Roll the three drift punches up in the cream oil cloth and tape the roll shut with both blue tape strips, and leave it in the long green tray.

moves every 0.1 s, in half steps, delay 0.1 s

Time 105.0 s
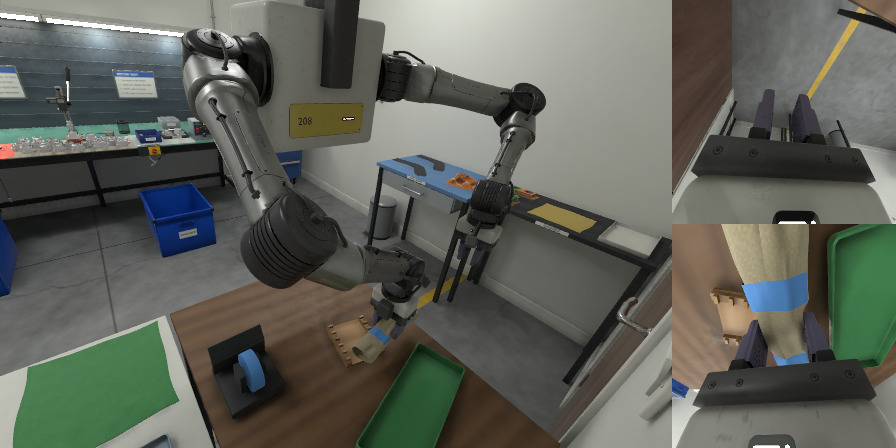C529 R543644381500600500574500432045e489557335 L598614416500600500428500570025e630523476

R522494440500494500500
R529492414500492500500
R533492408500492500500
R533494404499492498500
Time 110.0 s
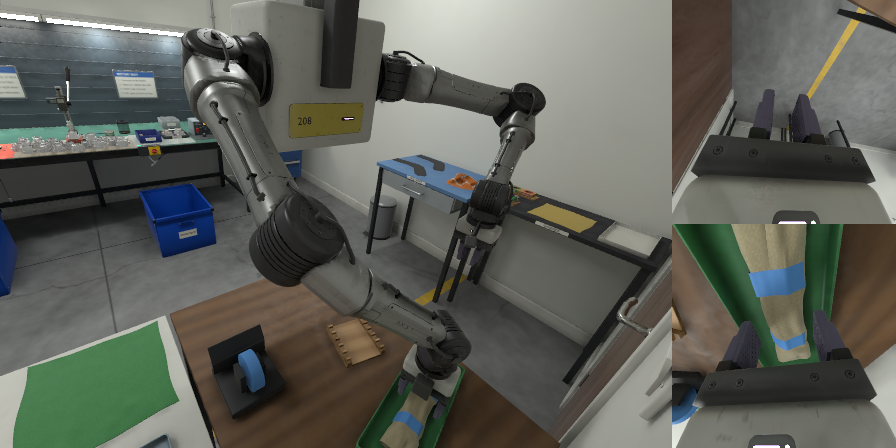C529 R556651343500600500581500441066e491558338 L598614416500600500428500570025e630523476

R500416500
R499414498
R500420500
R501434502
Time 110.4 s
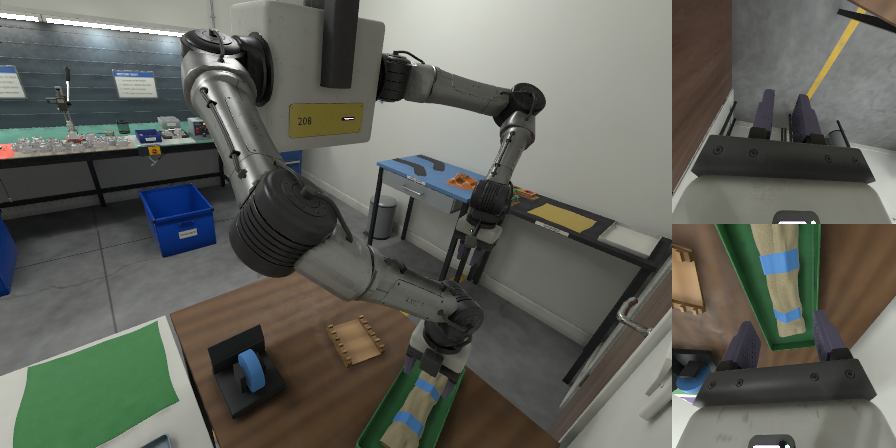C529 R556634343500600500581500441066e488547329 L598614416500600500428500570025e630522476

R500454500e499464485
R500478500e501480493
hold
hold
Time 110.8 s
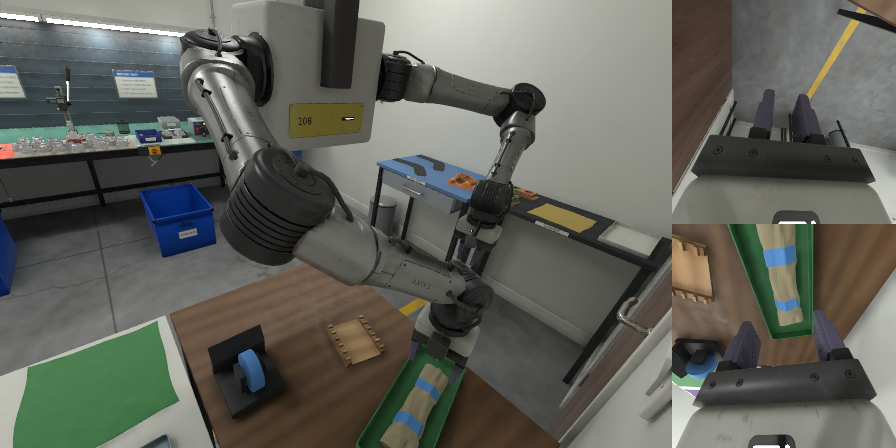C529 R556625343500600500581500441066e487540326 L598614416500600500428500570025e630522476

hold
hold
hold
hold
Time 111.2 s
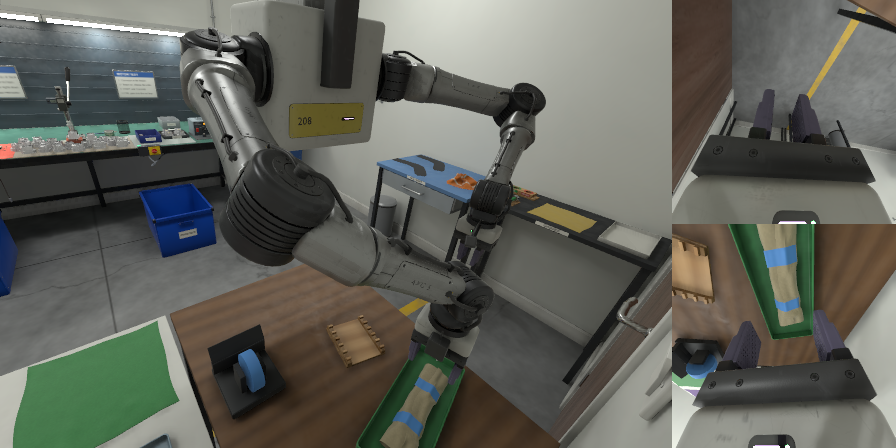C529 R556626343500600500581500441066e487540326 L598614416500600500428500570025e630522476

hold
hold
hold
hold
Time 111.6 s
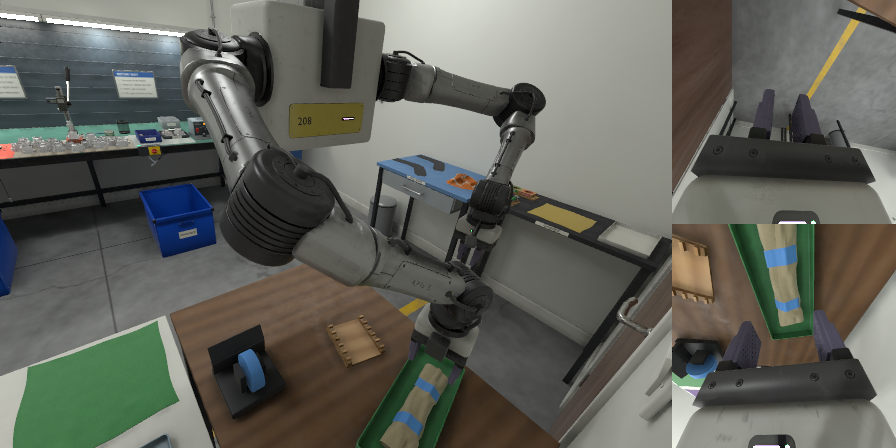C529 R556626343500600500581500441066e487540326 L598614416500600500428500570025e630522476

done
